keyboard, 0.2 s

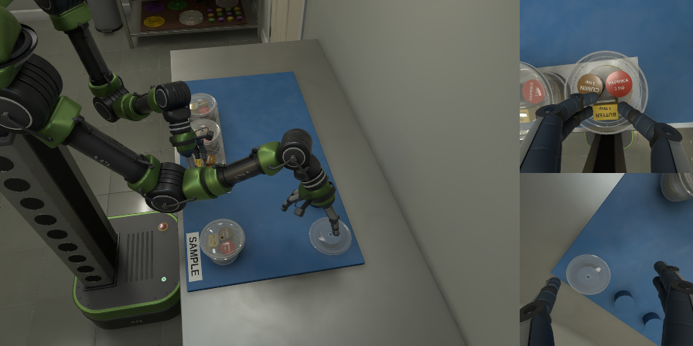R 151 838 523, 0 100 0, -83 0 55, 126, tips 0 -75 145, 12 74 147, -12 74 146. L -170 887 749, 24 97 10, -1 10 -99, 28, tips 0 23 145, 12 -19 145, -12 -24 146. Base. Camera 985, 1 78 63, 100 -2 0

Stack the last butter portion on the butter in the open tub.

L> f2 x15
